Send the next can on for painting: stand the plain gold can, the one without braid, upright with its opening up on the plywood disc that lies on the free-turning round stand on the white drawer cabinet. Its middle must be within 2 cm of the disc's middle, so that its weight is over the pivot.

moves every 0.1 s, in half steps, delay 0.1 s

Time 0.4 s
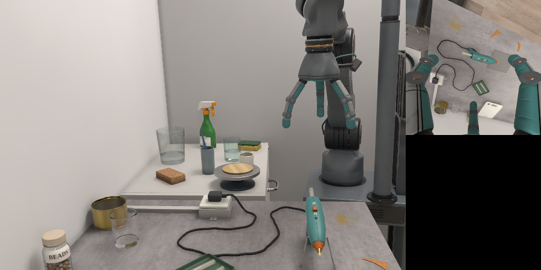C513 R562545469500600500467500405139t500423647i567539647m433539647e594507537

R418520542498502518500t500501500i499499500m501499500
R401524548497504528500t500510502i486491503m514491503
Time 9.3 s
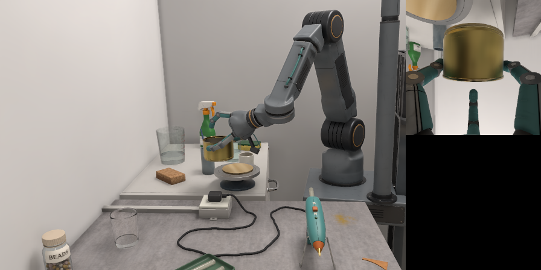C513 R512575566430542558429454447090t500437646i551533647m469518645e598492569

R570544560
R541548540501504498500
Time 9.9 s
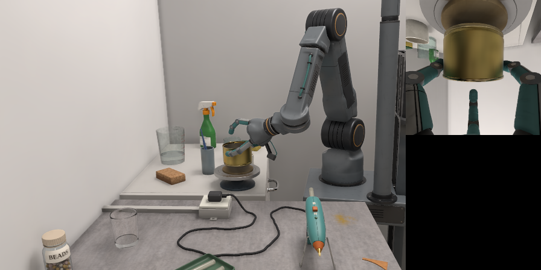C513 R524585576433542561426455450091t500437646i552533647m469518645e597493568

hold
hold
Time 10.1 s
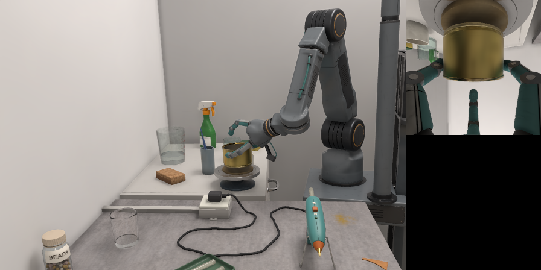C513 R524585576433542561426455450091t500437646i553532647m469518645e597493568

hold
hold
R499500502
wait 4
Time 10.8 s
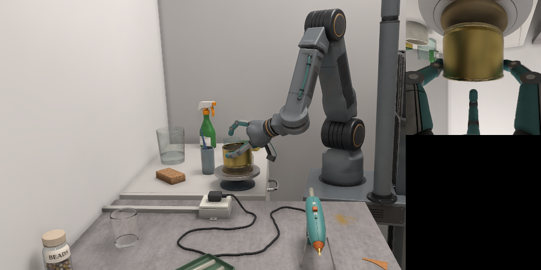C513 R523585576433542561426455450091t500437646i553532647m469518645e597493568

R499502502
R499508504
R499512504
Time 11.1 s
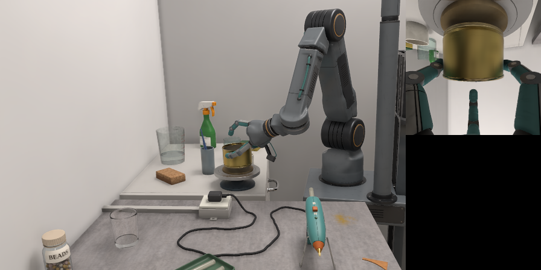C513 R523585576433542561426455450091t500437646i553532647m469518645e596493568

R499512502
R499512502
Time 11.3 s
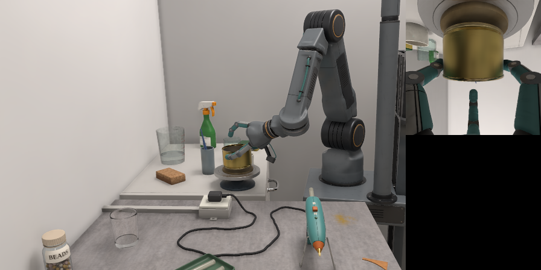C513 R523587577433542561426455450091t500437646i553532647m469518645e595493567

R499512502
R499512502
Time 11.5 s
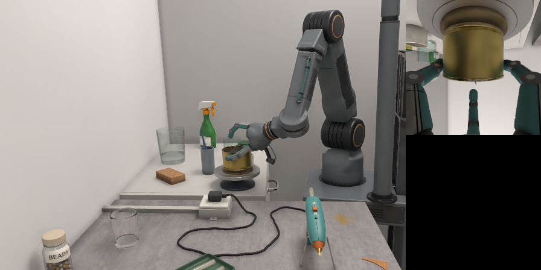C513 R523588576433542561426455450091t500437646i553532647m469518645e594494566

R501512503
R501512503
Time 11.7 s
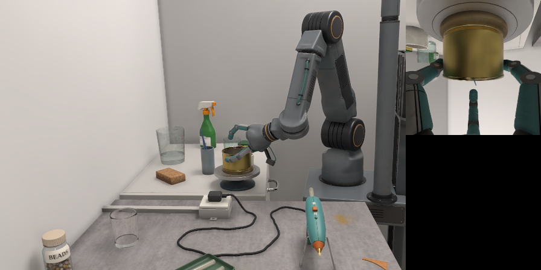C513 R523589576433542561426455450090t500437647i552533647m469518645e594494565

R499498502
hold
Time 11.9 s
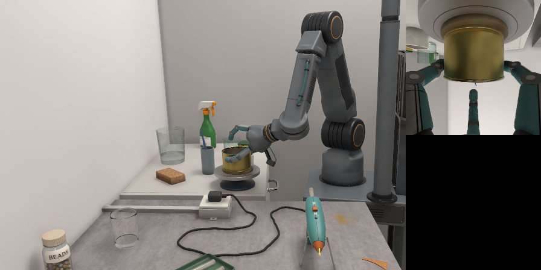C513 R523589577433542561426455450090t500439647i551534646m469518645e593494565

hold
hold
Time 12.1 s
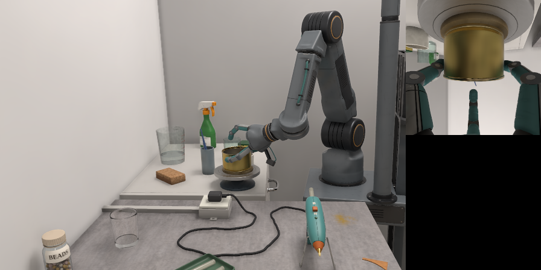C513 R523589577433542561426455450090t500438647i552533646m469518645e594494565

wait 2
R501498503t500508500i491491500
R501496503t500502500i498497500
Rt500499500i501501500m499501500
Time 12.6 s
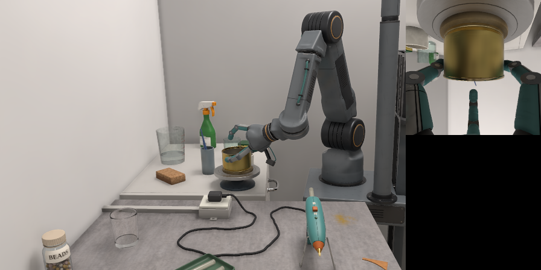C513 R523589577433542561426455450091t500437646i553534646m469518645e594494566

R502496501t500497500i503501500m497502500
R503498499t500495500i504502500m494504500
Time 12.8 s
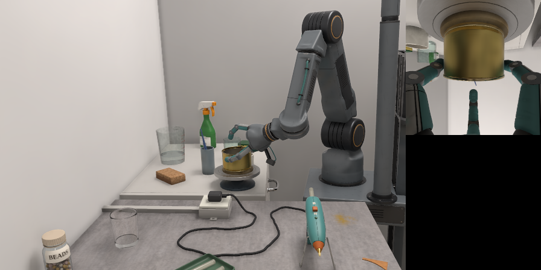C513 R523588577433542561426455450094t500436646i554535646m468519645e594494566

R505496498t500485499i516507500m473515502
R508494494t500481499i516507500m464520502
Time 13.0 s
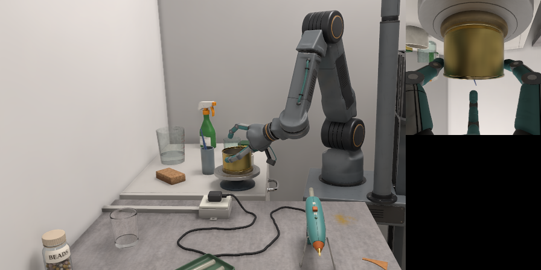C513 R523588576433542561426455450109t500429646i560538647m460524646e594494566

R514488490t500488500i511504500m472516501
R524478479i503500500m484509498
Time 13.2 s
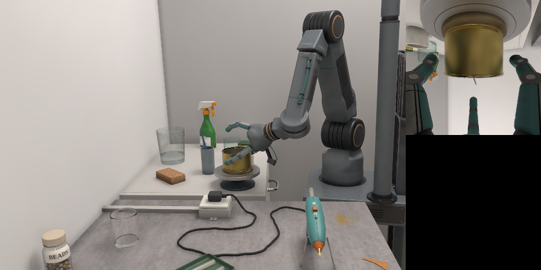C513 R524587575433542561426455450142t500417646i571542646m435537648e595494566

R537462466
R552444454t500501500
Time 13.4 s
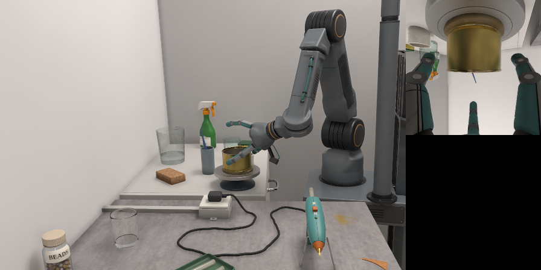C513 R527585573433542561426455450142t500417646i571541646m431540647e598493566

R560430449
R559424451
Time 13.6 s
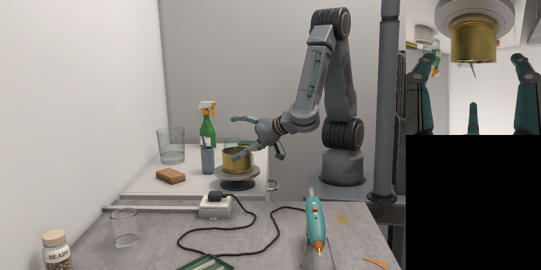C513 R532579568433542561426455450142t500418646i571541647m430540646e604491569

R554428455
R540442465
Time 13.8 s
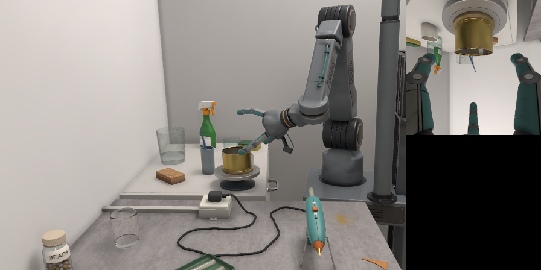C513 R537573564433542561426455450142t500418646i571541647m430541646e608490572

R527458476
R515476488
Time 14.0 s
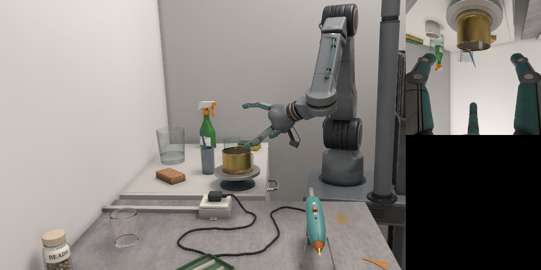C513 R540569561433542561426455450142t500418646i571541647m430541646e611489574

R506488496
hold
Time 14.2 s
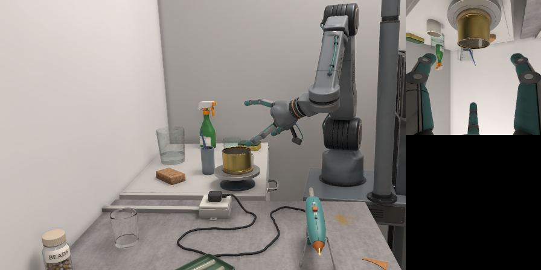C513 R541567561433542561426455450142t500418646i571541647m430541646e611489574

hold
hold
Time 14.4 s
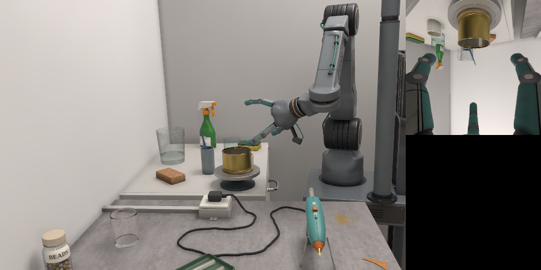C513 R541567561433542561426455450142t500418646i571541647m430541646e611489574

hold
hold
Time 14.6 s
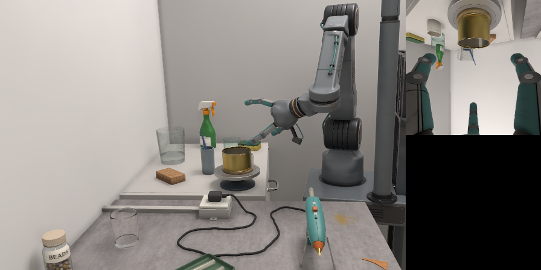C513 R541567561433542561426455450142t500418646i571541647m430541646e611489574

hold
hold
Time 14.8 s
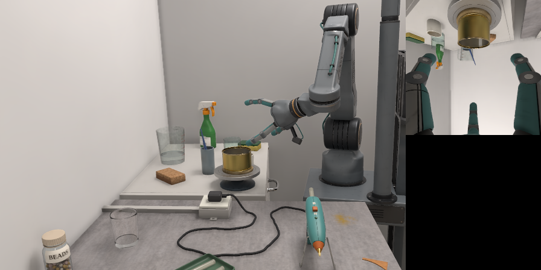C513 R541567561433542561426455450142t500418646i571541647m430541646e611489574

hold
hold
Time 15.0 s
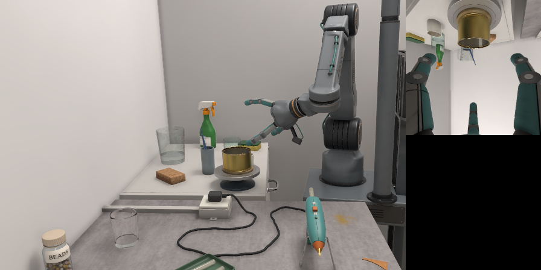C513 R541567561433542561426455450142t500418646i571541647m430541646e611489574

done
